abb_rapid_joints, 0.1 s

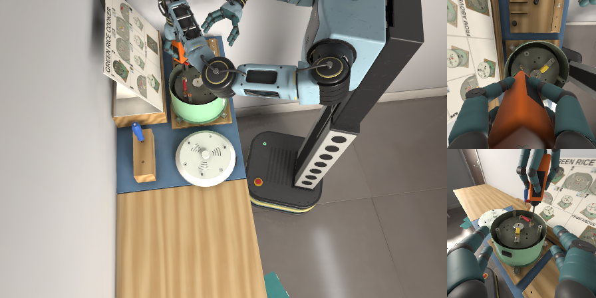R joints -12 28 2 114 88 -66 23, 427 -140 1030, 35 86 -38, 93 -37 0, 100, tips 19 -58 131, 19 58 131, -19 58 131, -19 -58 131. L joints 73 5 -71 64 67 -98 73, 534 2 1067, 0 1 -100, -95 -31 0, 18, tips 19 17 129, 19 -17 130, -19 -16 129, -19 17 129. Torso joints 837. Base. Camera 237 772 1971, 7 -42 -90, -98 -20 2
T_ROB_R: MoveAbsJ [-11.9,27.9,2.0,114.1,88.2,-65.8,22.9], vmax, fine, tool0;
T_ROB_R: g_MoveTo 99.5;
T_ROB_R: Set_thumb [18.6,-58.0,130.8];
T_ROB_R: Set_index [18.6,57.8,131.3];
T_ROB_R: Set_middle [-18.6,58.0,130.9];
T_ROB_R: Set_ring [-18.6,-57.6,130.8];
T_ROB_L: MoveAbsJ [73.4,4.8,-70.6,63.8,66.9,-98.5,72.6], vmax, fine, tool0;
T_ROB_L: g_MoveTo 17.8;
T_ROB_L: Set_thumb [19.2,17.0,128.6];
T_ROB_L: Set_index [18.6,-17.0,129.6];
T_ROB_L: Set_middle [-18.6,-16.0,129.0];
T_ROB_L: Set_ring [-18.6,17.4,129.5];
Set_torso [837.5];
Set_base [0.0,0.0,0.0];

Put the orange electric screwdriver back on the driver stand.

T_ROB_R: MoveAbsJ [-11.8,27.9,1.9,114.0,88.2,-65.9,23.0], vmax, fine, tool0;
T_ROB_R: Set_thumb [18.6,-57.2,130.8];
T_ROB_R: Set_index [18.6,57.2,131.3];
T_ROB_R: Set_middle [-18.6,58.0,131.0];
T_ROB_R: Set_ring [-18.6,-56.9,130.8];
T_ROB_L: MoveAbsJ [73.2,4.9,-70.9,63.8,66.8,-98.0,71.8], vmax, fine, tool0;
T_ROB_L: g_MoveTo 2.9;
T_ROB_L: Set_thumb [17.1,-15.3,108.5];
T_ROB_L: Set_index [19.6,31.0,83.6];
T_ROB_L: Set_middle [-17.6,31.2,85.5];
T_ROB_L: Set_ring [-17.6,-31.6,83.5];
Set_base [-0.1,0.1,0.0];
